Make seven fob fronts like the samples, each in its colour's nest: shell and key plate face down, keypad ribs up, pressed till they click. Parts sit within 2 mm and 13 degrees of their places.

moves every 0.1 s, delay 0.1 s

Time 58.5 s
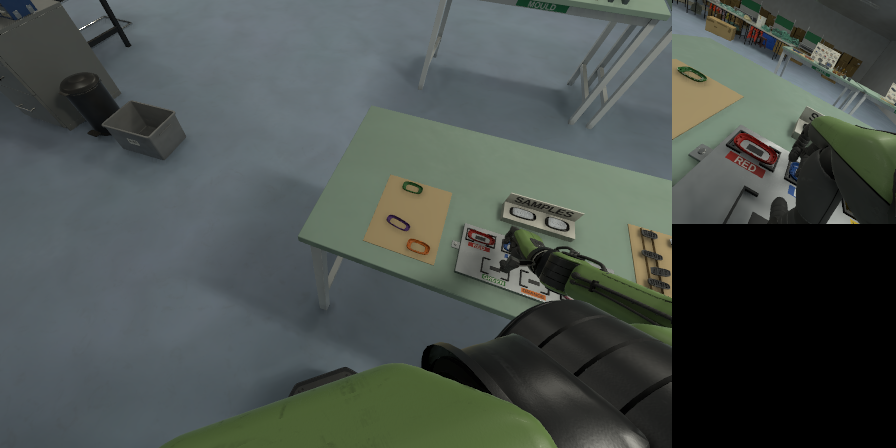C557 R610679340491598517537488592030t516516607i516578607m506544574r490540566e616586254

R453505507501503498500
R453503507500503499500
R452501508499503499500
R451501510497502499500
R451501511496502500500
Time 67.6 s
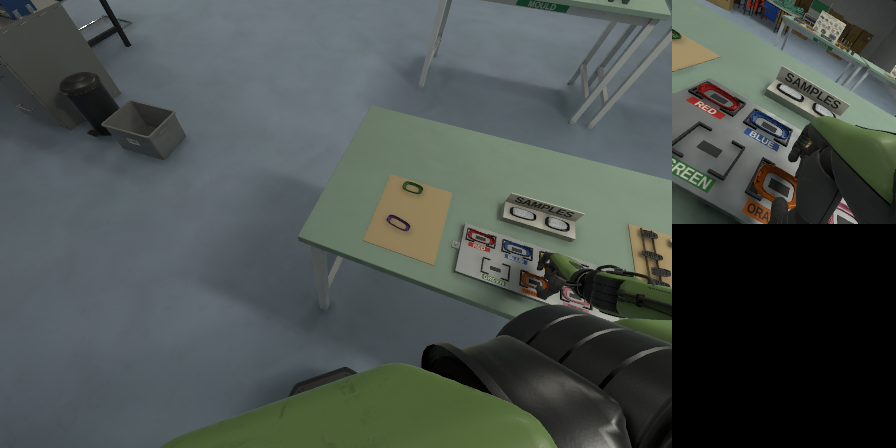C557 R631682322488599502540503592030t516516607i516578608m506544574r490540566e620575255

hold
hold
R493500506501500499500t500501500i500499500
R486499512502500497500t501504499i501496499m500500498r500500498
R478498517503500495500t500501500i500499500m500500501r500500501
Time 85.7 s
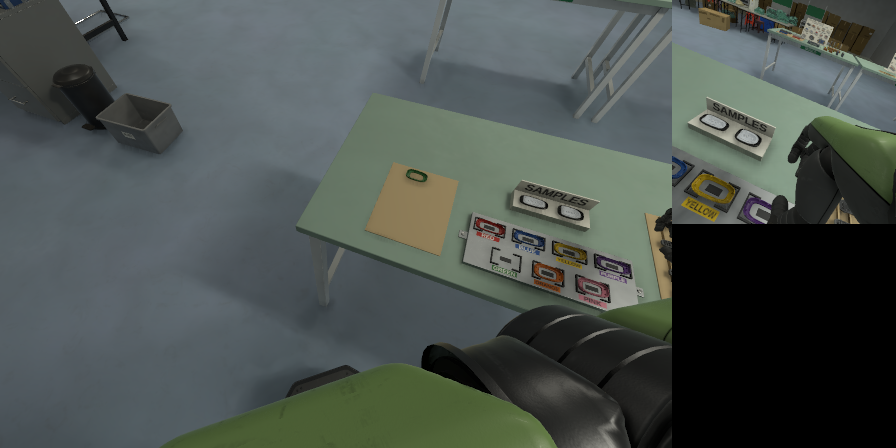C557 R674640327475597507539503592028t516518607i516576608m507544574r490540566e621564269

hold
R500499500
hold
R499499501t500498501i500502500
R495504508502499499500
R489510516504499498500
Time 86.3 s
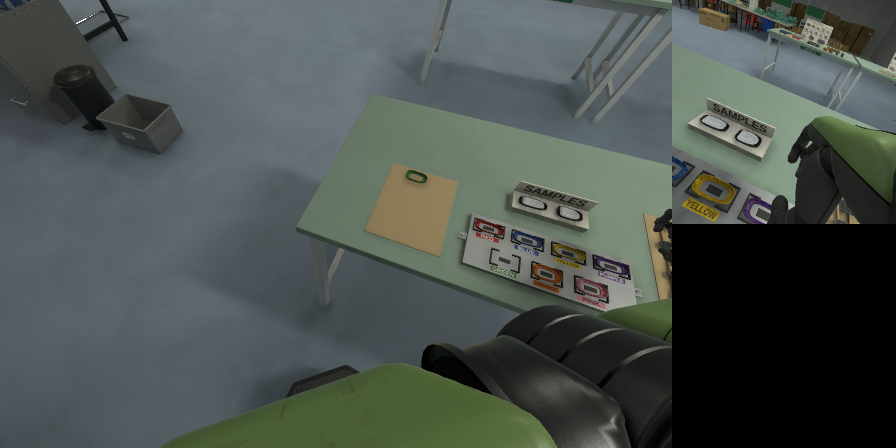C557 R674640327475597507539503592028t516517607i516577608m507544574r490540566e621564269

R482515524506499497500
R478516529507498496500
R474517532508498496500
R472517533509499495500
R471514533509500495500
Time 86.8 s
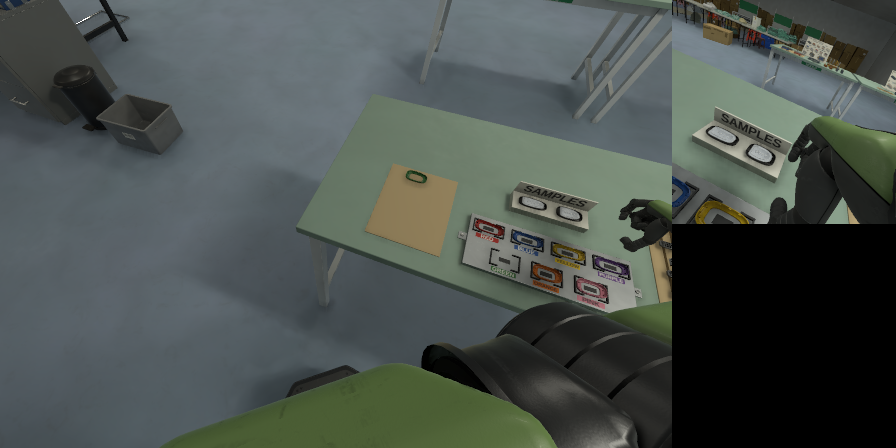C557 R664648340480597517536491593030t516516607i516578608m507544574r490540566e620567269

R469513532509501495500
R468510532509501494500
R467509530508502494500
R466507529507503495500
R465506528507503495500
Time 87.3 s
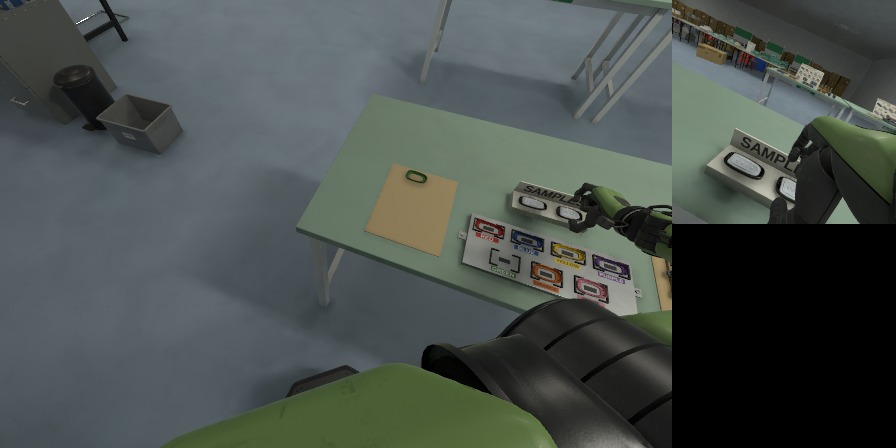C557 R648654358491594532536473589030t516516607i516578608m507544574r490540566e618575267

R464506528507504495500
R463506528506505495500
R462508527504505496500
R460510526502506497500
R458512526500506498500
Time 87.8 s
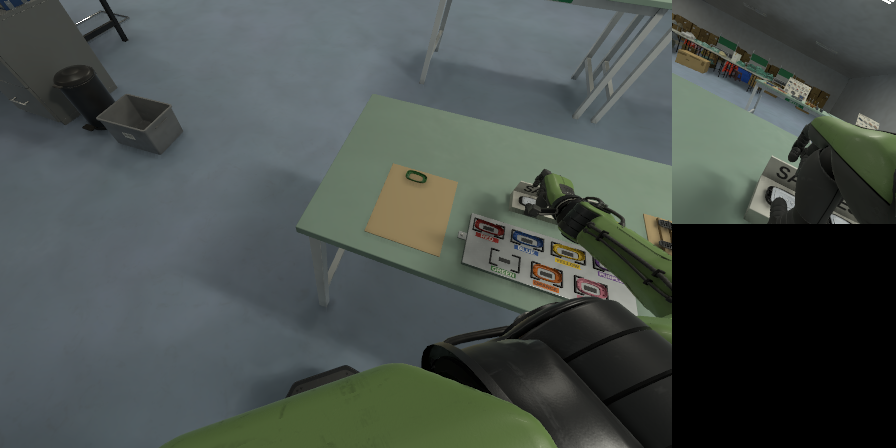C557 R629658373502591542540461583030t516516607i516578608m507544574r490540566e611592267

R457512526498506499500
R457511526496505500500
R456509526494504500500
R456508526492503501500
R455506526491502501500
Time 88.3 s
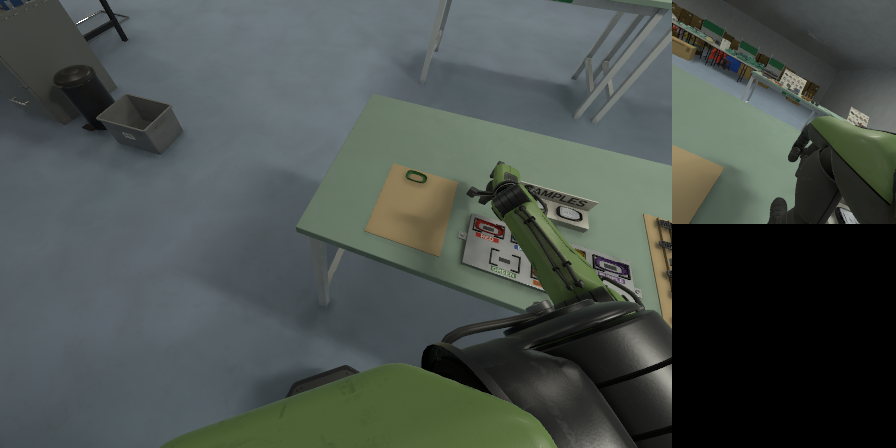C557 R607664387508593537547464581030t516516607i516578608m507544574r490540566e593611277

R454504525490501502500
R453503524489500503500
R453503522488498503500
R453503520488496503500
R457503516489496503500
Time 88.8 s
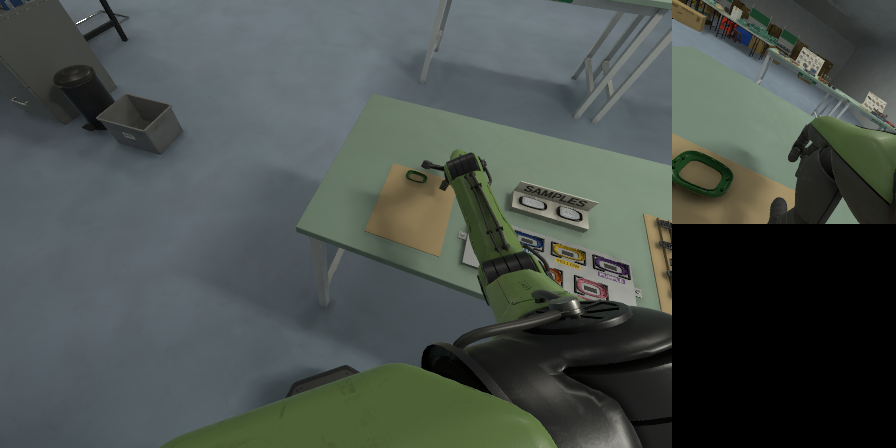C557 R582667400504598518549483585030t516516607i516578608m507544574r490540566e570615296

R464504511490496503500
R473504506493497502500
R480504504495498502500
R489503502
hold
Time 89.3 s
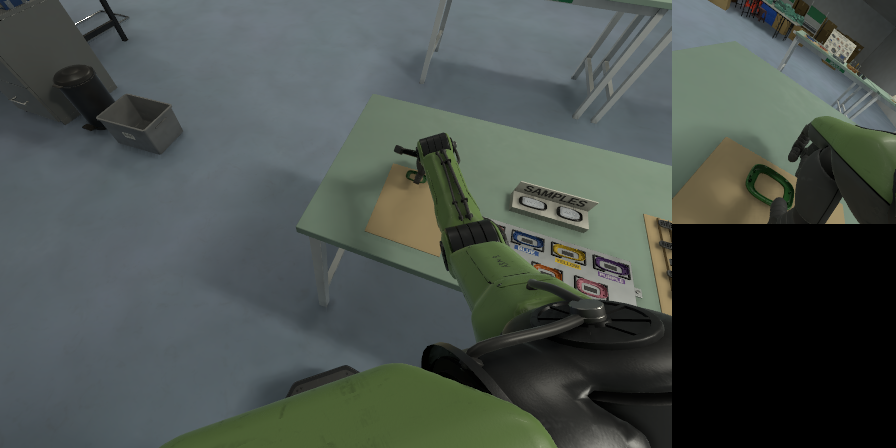C557 R564669405498600502544499590030t516516607i516578608m507544574r490540566e557611308

R500500500500500500500
hold
R500500500
R499505499
R499510499
R499511499500500501500
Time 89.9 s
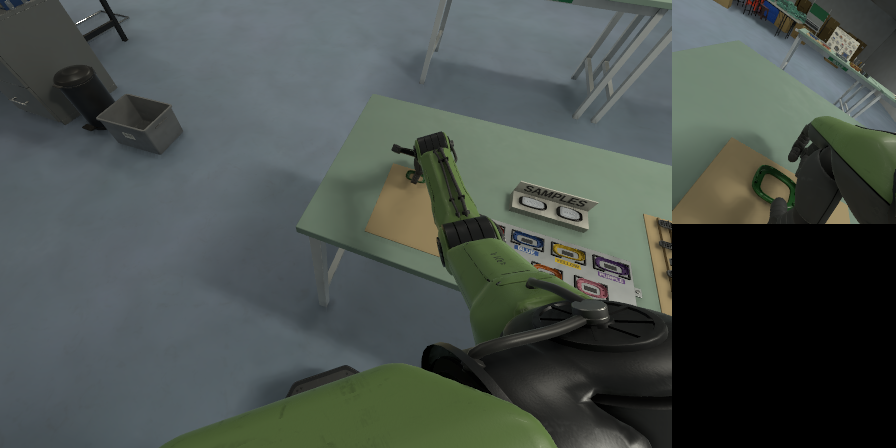C557 R563670405498600501544500590030t516516607i516578608m507544574r490540566e556610309

R500508500
R500505500
R500503500
hold
R500501499
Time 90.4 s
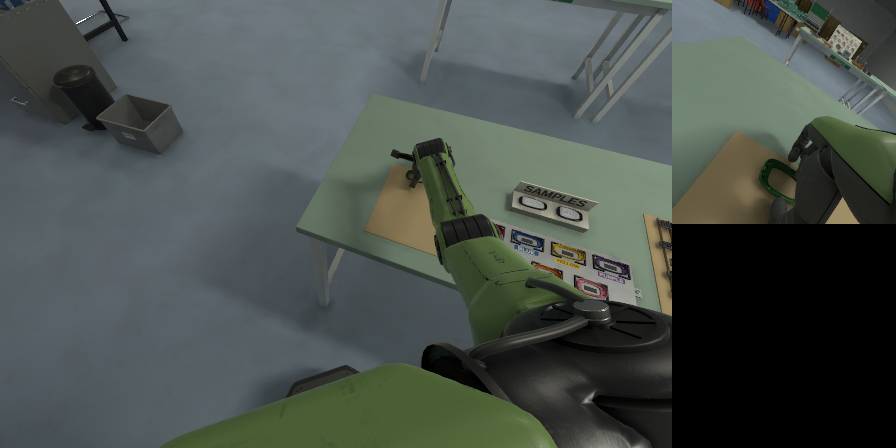C557 R563674405497600501543500590030t516516607i516578608m507544574r490540566e555610309

hold
hold
Rt500502499i500496500
Rt501510499i501490500
Rt500502499i500498499m500500499
Rt500503500i500498500m499500500
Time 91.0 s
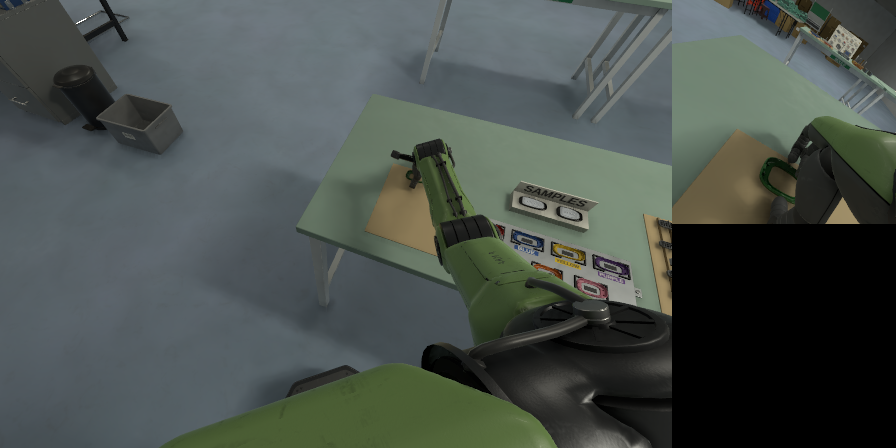C557 R563674404497600501543500590026t516518607i516574608m507544574r490540566e555610309

Rt500498499i500498499
Rt500502499i501495499m500500499r500501499
Ri501495499m501500497r500500497
Rt500501500i500500501m500500501r500500501
Ri500498500m500500501r500500501
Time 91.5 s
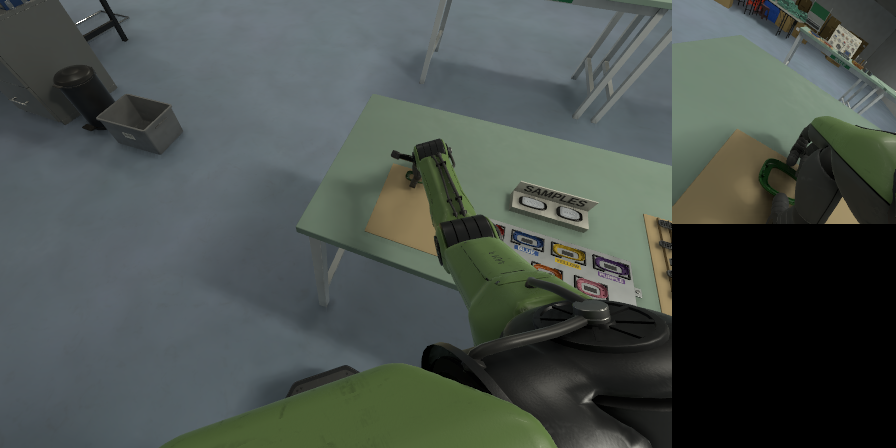C557 R563674404497600501543500590022t516520606i517571607m506544573r490541565e555610309

Rt500502499i500496499m500500498r500501498
R500500500r500500497
R500494500t500504499i501495499r500500497
R500487500m500500497r500500497
R503486498501501499500m500500497
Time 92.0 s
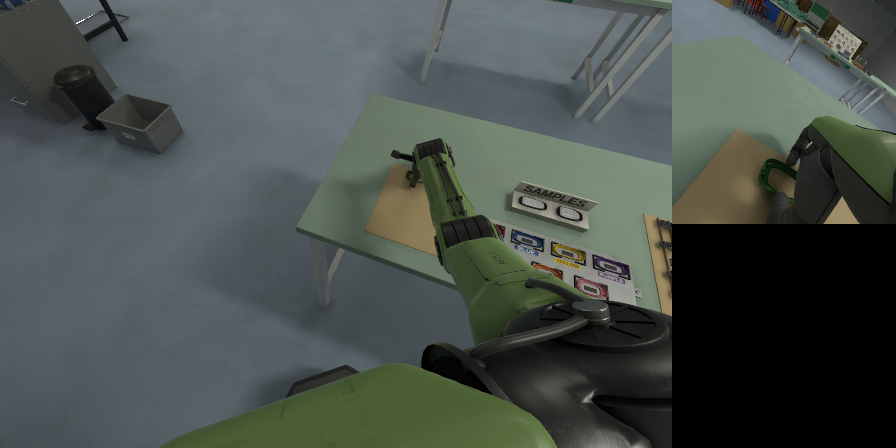C557 R563674404497600501544500590022t516520607i517571608m506544570r490540562e555610309

R507490495502502499500m500500497r500500497
R511492490504502499500m500500497r500501497
R513490486505503498500
R516491480505503498500
R519494475505503498500m500501498r500501499
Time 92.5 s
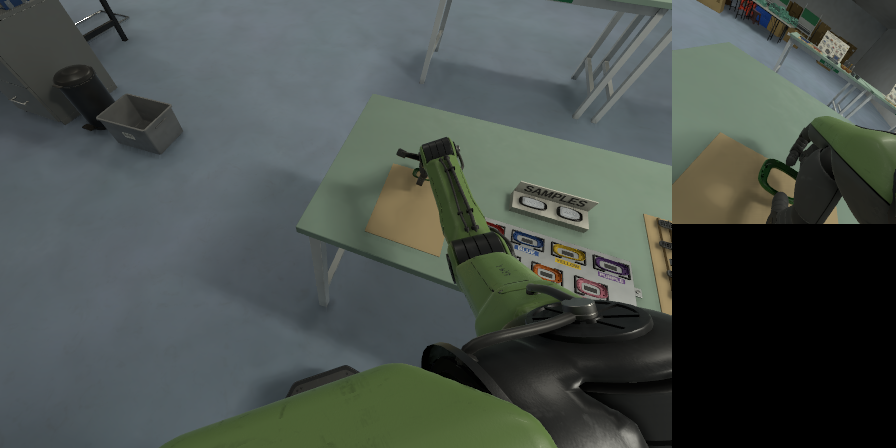C557 R568667401499600506547495588022t516521607i517571608m506544566r490542558e562615302

R522497468506503498500
R523499464506503498500
R523500461505502498500
R523500460505501498500
R523500459504500498500
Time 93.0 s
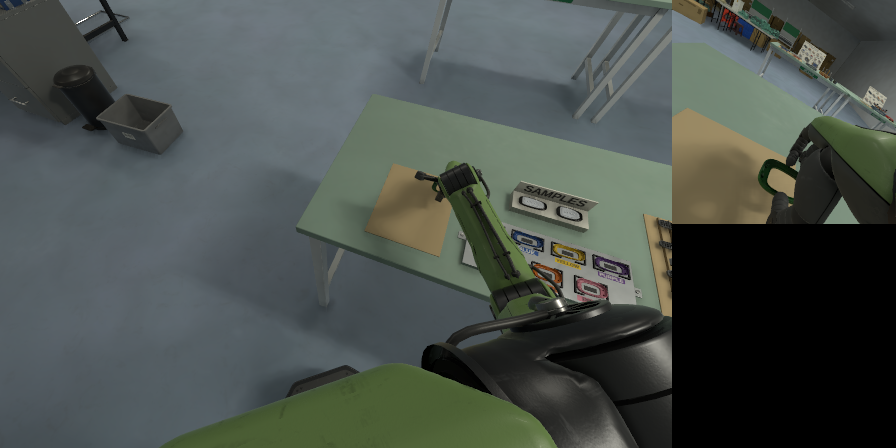C557 R579665384504598517551483585022t516521607i517571608m506545564r490543557e579619281

R522501459503499499500
R521501461502499499500
R520501462501498500500
R519501463500497500500
R519501464499497501500
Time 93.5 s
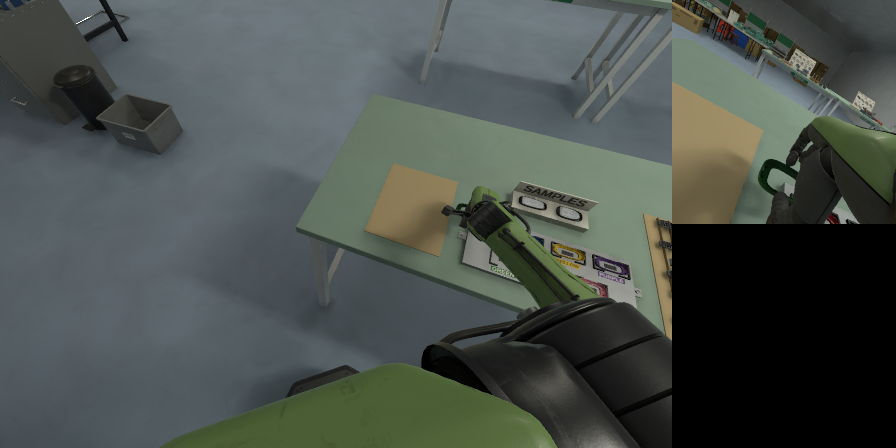C557 R592665363506597523549477584022t516521607i517571608m506545564r490543557e600608262

R518500467497497501500
R516500470496497501500
R515501473495497501500
R514501475494497501500
R514502477493497501500
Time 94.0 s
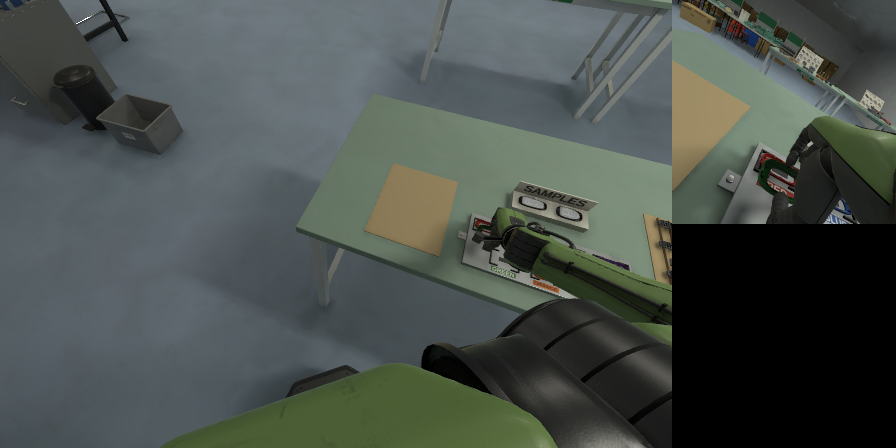C557 R601665346503598518544482588022t516521607i517571608m506545564r490543557e617584258

R513503478492498501500
R511505480491499501500
R509506483492499501500
R507506487493499501500
R506505490495500501500t500502499
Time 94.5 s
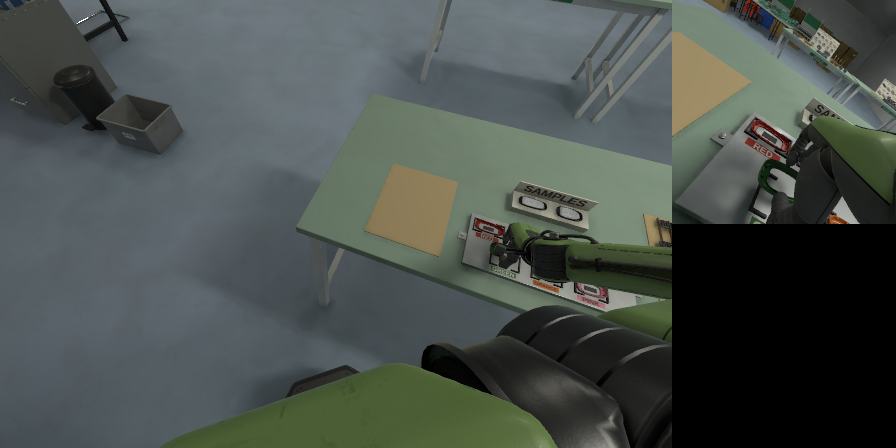C557 R607667335501600505541495591022t516521607i517571608m506545564r490543557e621564269

R503503494497500501500i500495498m500500501r500500501
Rt500501499i500496498m500499502r500499502
Rm500499503
Rr500499502
Rm500500502
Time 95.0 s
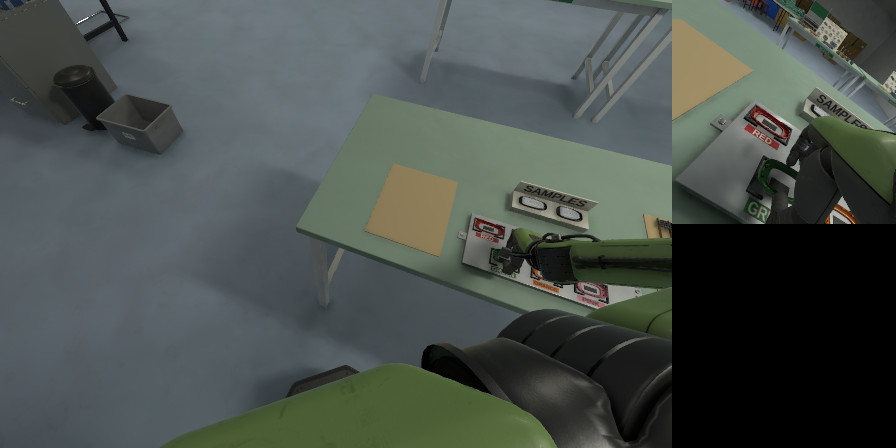C557 R608669332499600500541500591022t517521607i517571608m506544566r490542559e620560274

R501501499500500501500
R501503499501500502500
R501504500502500503500
R501504500502500503500
R501504500502499502500
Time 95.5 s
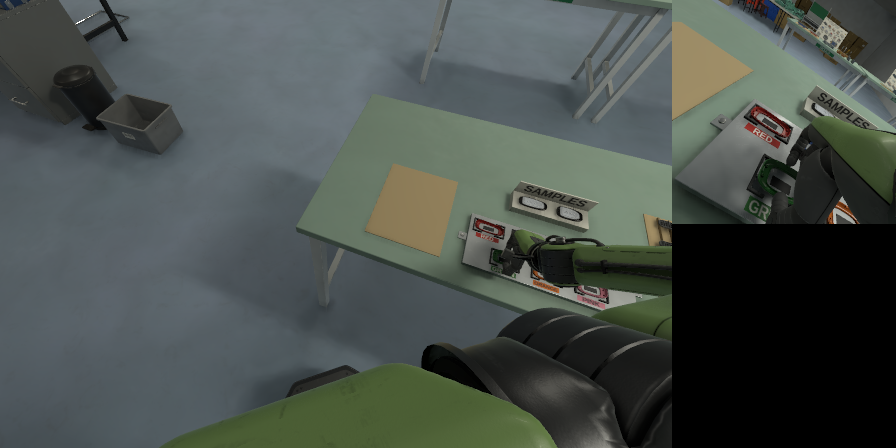C557 R609670332496600501541500591022t517521607i517571608m506544568r490541560e621562270

R499503500501499502500
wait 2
R500500500
hold
Ri501497499
Rt500501500i500499500
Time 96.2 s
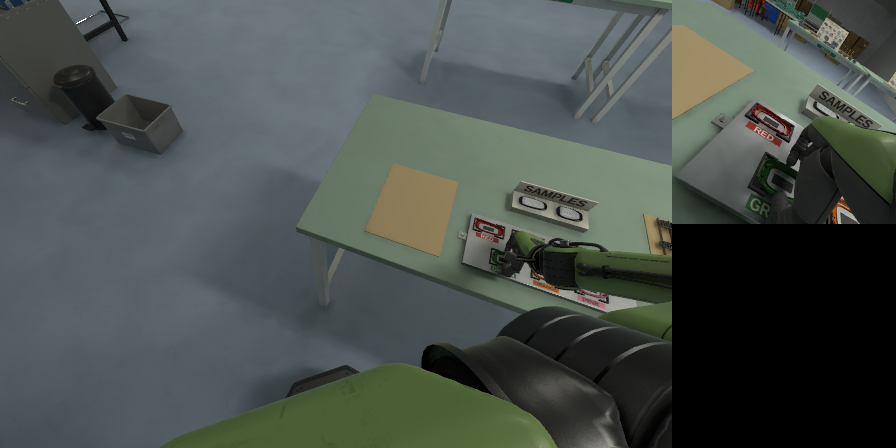C557 R609671332494600502540500591022t517521607i517571608m506544568r490541560e621566266

Rt500499500i500501500
Rt500497500i500502500
Rt499496500i499504500
Rt499496501i499506500m500500502r500499502
Rt499497500m500500504r500499504
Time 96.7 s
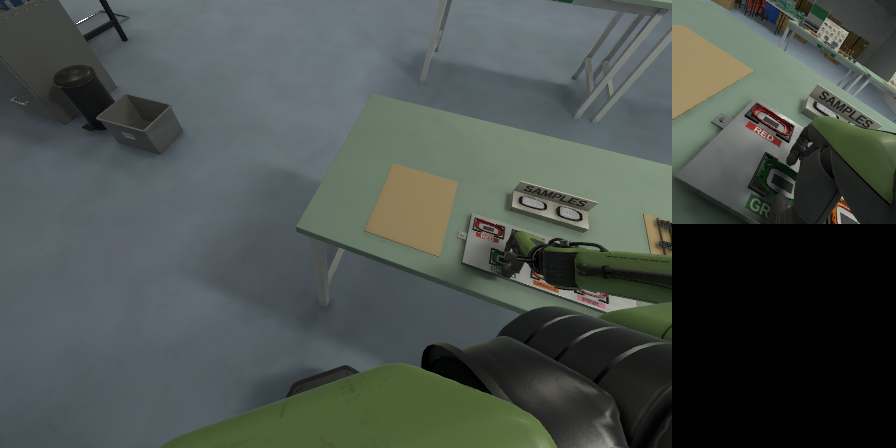C557 R609671332494600502541500591025t517518607i517573608m506544568r490541560e621566266

Rt500499500m500500505r500499505
Rm500500504
Rr500500502
R500499500500501499500r500500501
R500493500499503496500m500500501r500500501
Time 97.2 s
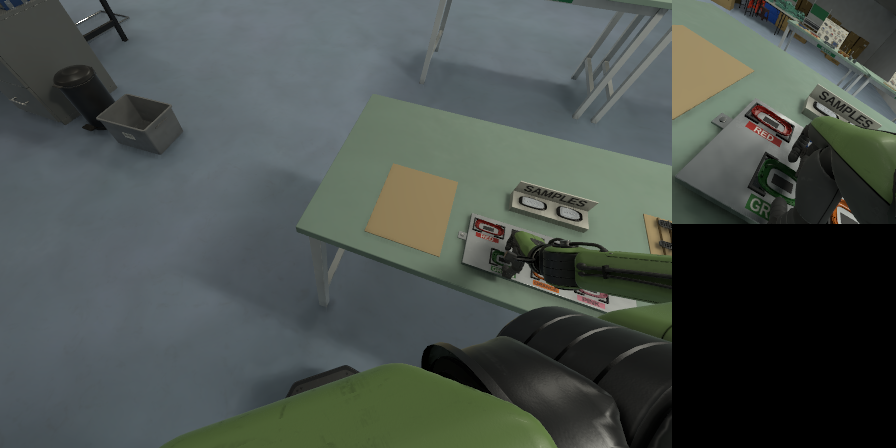C557 R609671332494600502541500591030t516516607i516578608m506544573r490540565e621566266

R499488500498504493500
R498491500498503494500
hold
hold
hold
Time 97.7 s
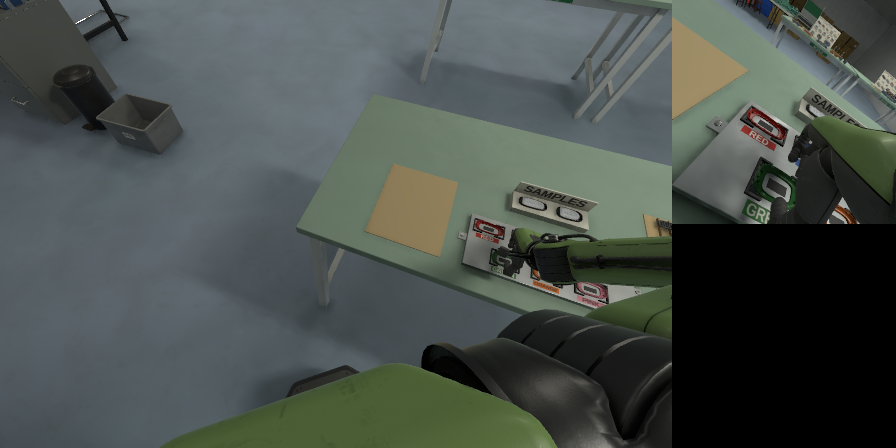C557 R609668331502600501545499589030t516516607i516578608m506544574r490540566e620559274

hold
R499495501e499494503
R499487501e499486502
R500478500e499479504
R500474499e499475505
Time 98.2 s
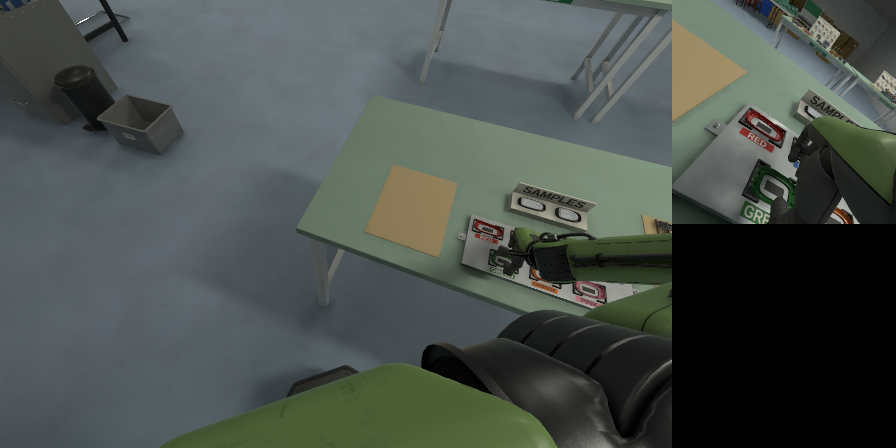C557 R609668332502600500545499589030t516516607i516578608m506544574r490540566e619558276

R500472499e499475504
R500475499e500477501
R501480498e502482494
R501489498e502491494
hold
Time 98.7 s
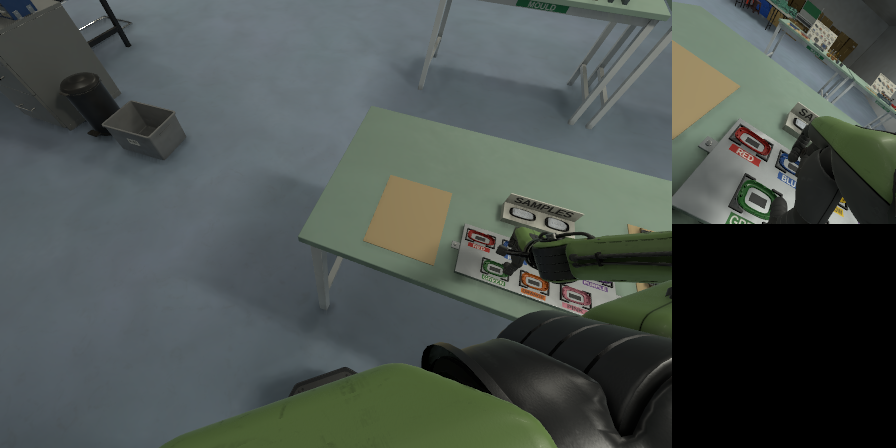C557 R609668332502600500545499589030t516516607i516578608m506544574r490540566e619558276

hold
hold
hold
hold
B500500497
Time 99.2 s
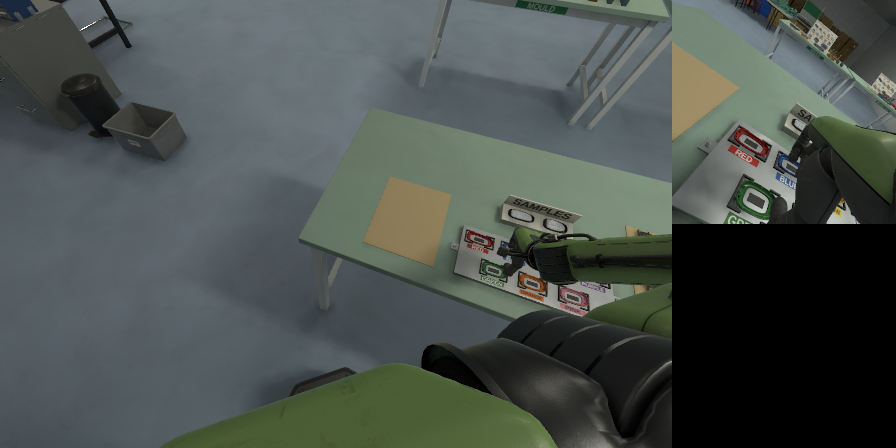C557 R609668332502600500545499589030t516516607i516578608m506544574r490540566e620559275

B500500491
B500500483
B500500475
B500500467
R501500499 B500500460
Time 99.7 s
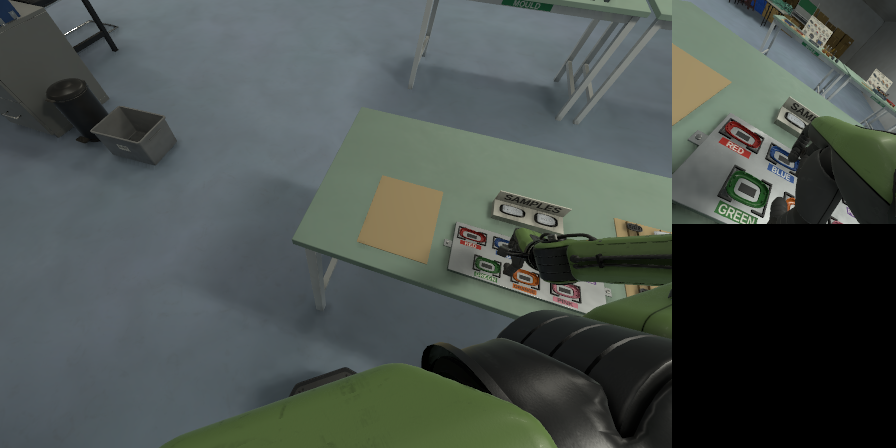C557 R609668331502600500545499589030t516516607i516578608m506544574r490540566e620559275

B500500453
B500500447
B500500442
B500500437
B500500431
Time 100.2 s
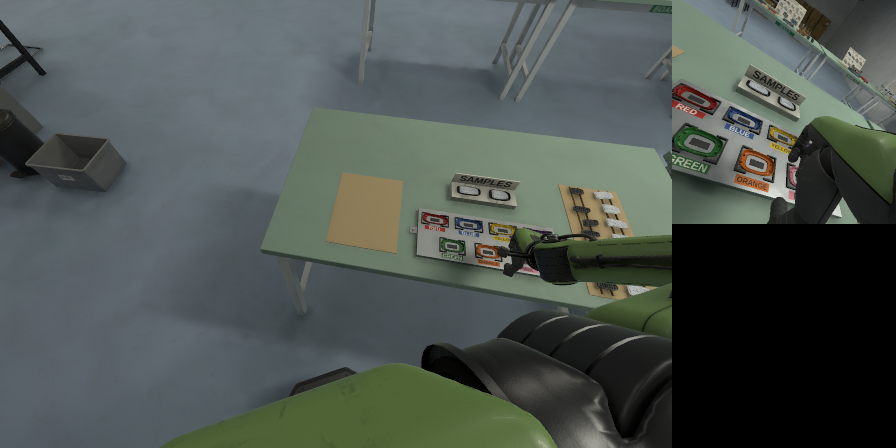C557 R609668331502600500545499589030t516516607i516578608m506544574r490540566e620559275

R500500499 B500500426
B500500423
B500500421
B500500418
B500500416
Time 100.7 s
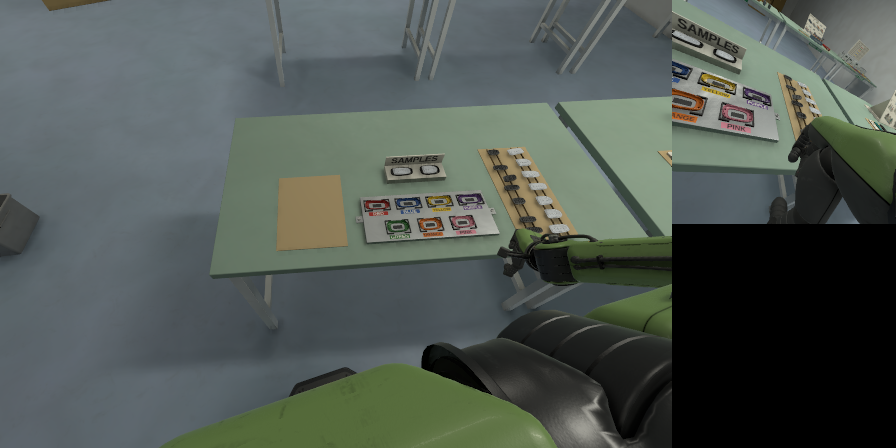C557 R609669331502600500545499589030t516516607i516578608m506544574r490540566e620559275

B500500415
R500499500500501500500 B500500415
B500500416
B500500417
B500500419
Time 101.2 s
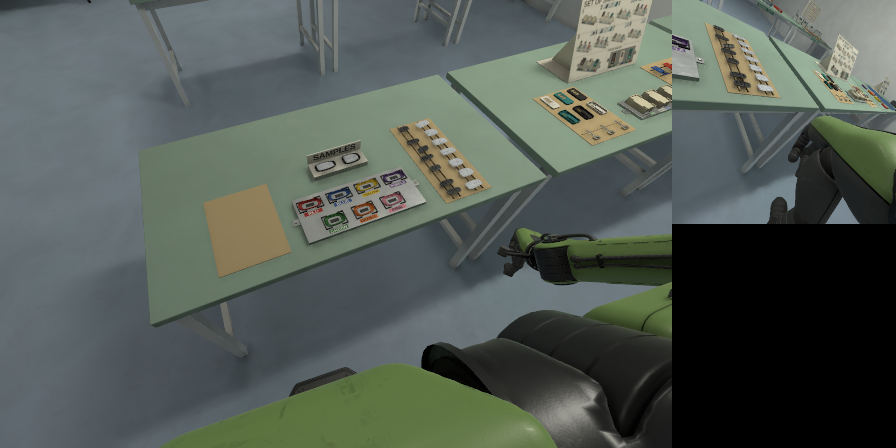C557 R609668331501600500545499589030t516516607i516578608m506544574r490540566e619559276

B500500421
B500500425
B500500430
B500500434
B500500439
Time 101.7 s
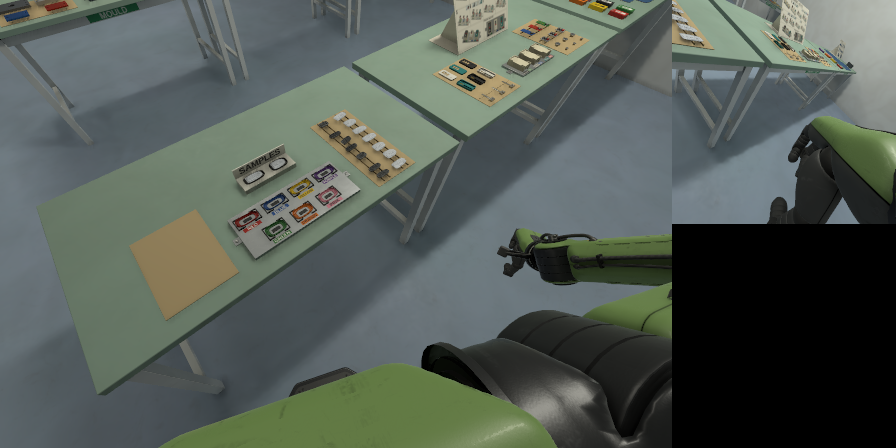C557 R609668331501600500545499589030t516516607i516578608m506544574r490540566e619559276

B500500445
R499500500 B500500451
B500500458
R499500501500499500500 B500500464
B500500472
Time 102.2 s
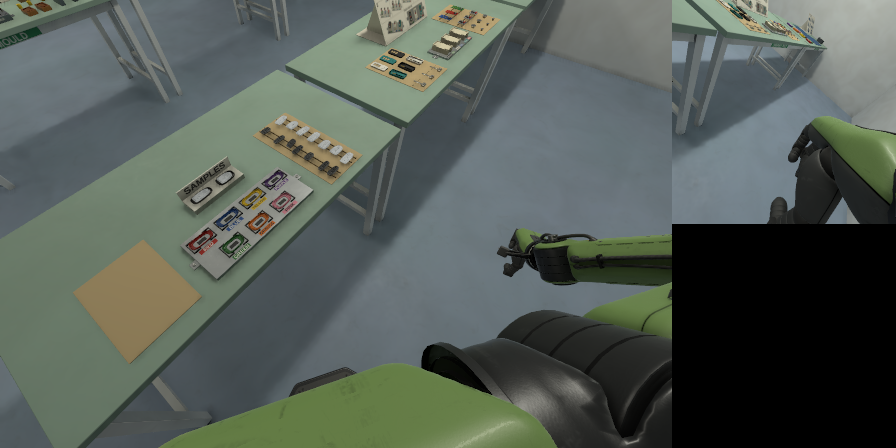C557 R609668331501600500545499589030t516516607i516578608m506544574r490540566e619559276

B500500479
R499499500 B500500488
hold
B506500499
B518500500
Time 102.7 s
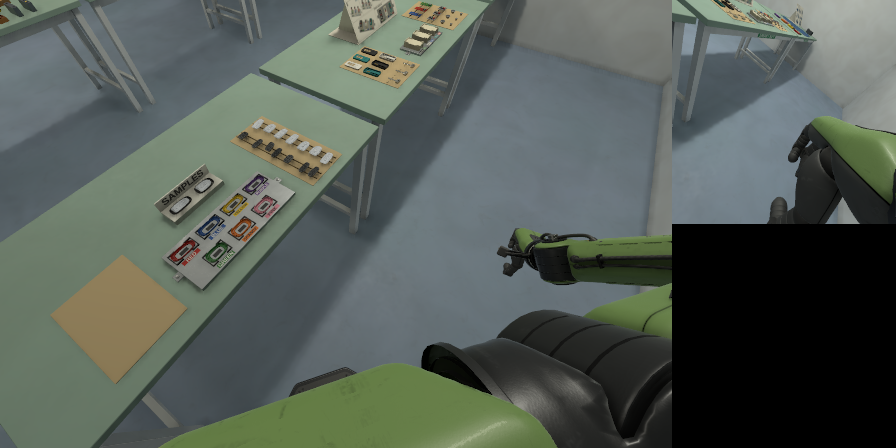C557 R609668332501600500545499589030t516516607i516578608m506544574r490540566e619559275

B531500500
B542500500
B552500500
R499500502 B559500500
B564500499
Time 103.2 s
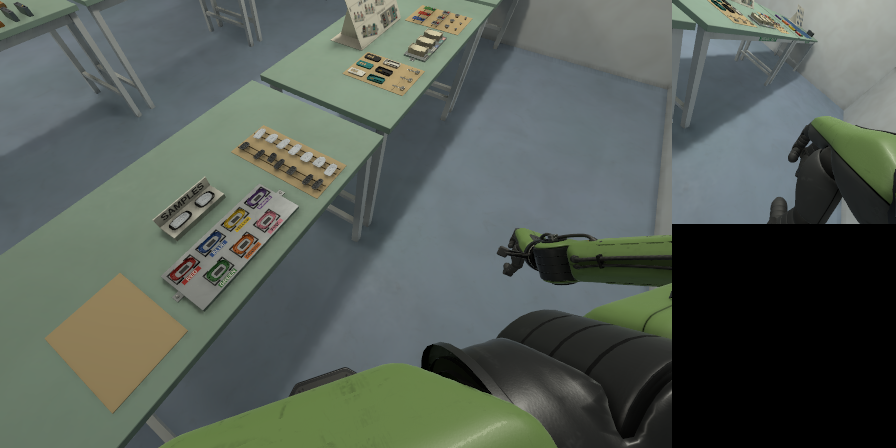C557 R609668332501600501545499589030t516516607i516578608m506544574r490540566e619559275

B565500499
B563500499
B559500499
B552500499
B543500499
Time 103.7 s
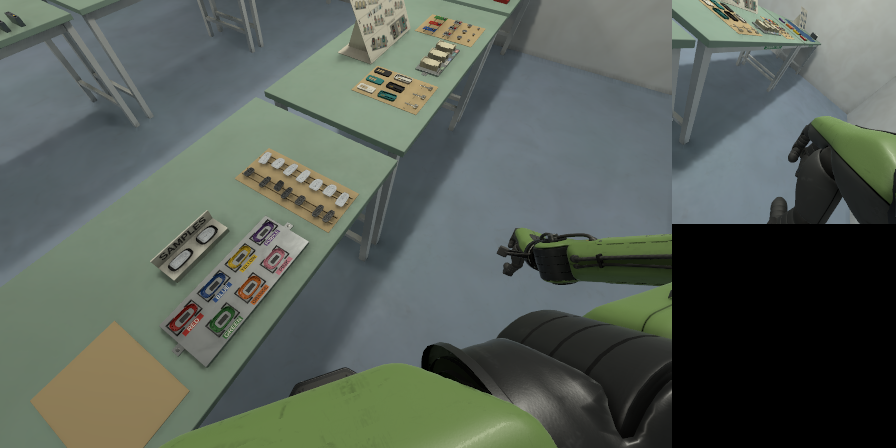C557 R609668331501600500545499589030t516516607i516578608m506544574r490540566e620559275

B532500499
B519500500
hold
B500500506
B499500515
